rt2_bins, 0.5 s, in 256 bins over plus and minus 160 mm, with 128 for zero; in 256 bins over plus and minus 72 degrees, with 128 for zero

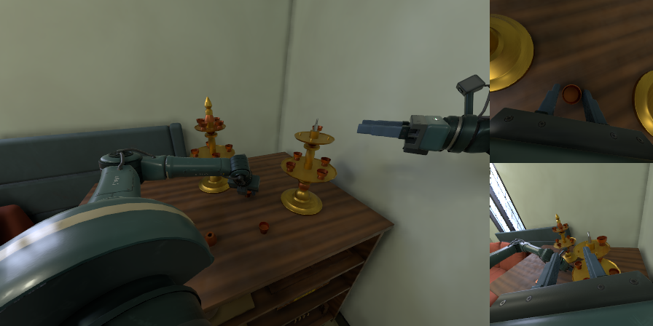R 562 167 341, -13 99 -8, 99 13 0, 44. L 461 473 25, 45 30 -84, 56 -83 0, 43. Base. Head 49 27. Camera 90 69 443, 59 67 -46, 75 -66 0

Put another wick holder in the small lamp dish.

0 128 128 128 128 128 128 153 128 128 133 128 128 128 254 128 128 128 128 128
